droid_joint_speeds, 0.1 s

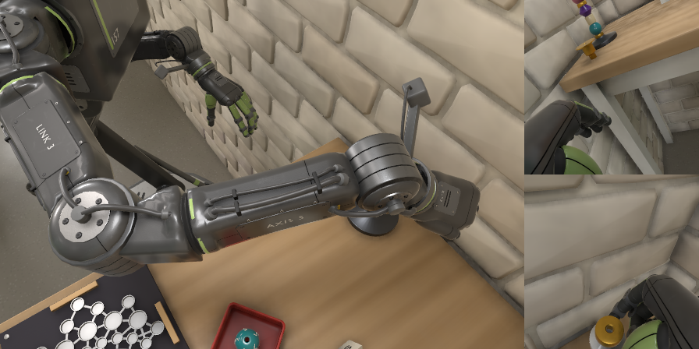R joints 83 51 -72 71 84 -55 39, 657 -302 1081, 9 48 -87, 98 -21 -1, 22, tips 15 21 124, 15 71 125, 6 45 65, -10 41 58, -21 41 52. L joints -25 3 -30 137 -1 -60 1, 288 -7 862, 16 -28 -95, -87 41 -27, 96, tips 15 12 123, 21 -106 124, 4 -106 125, -13 -107 122, -28 -104 102. Torso joints 456. Base. Camera 434 -613 1553, -6 56 -83, 99 11 1

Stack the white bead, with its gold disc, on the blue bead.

[0.68, 0.13, -0.36, 0.52, -0.29, -0.38, 1.06, 0.93, 0.000, 0.000, 0.000, 0.000, 0.000, 0.000, 0.000, 0.000, 0.000, 0.000, 0.000, 0.000, 0.000, 0.000, 0.000, 0.01, -0.01, -0.01, 0.03, -0.01, -0.05, 0.00, 0.00, 0.000, 0.000, 0.000, 0.000, 0.000, 0.000, 0.000, 0.000, 0.000, 0.000, 0.000, 0.000, 0.000, 0.000, 0.000, -0.012, 0.000, 0.000, 0.00]
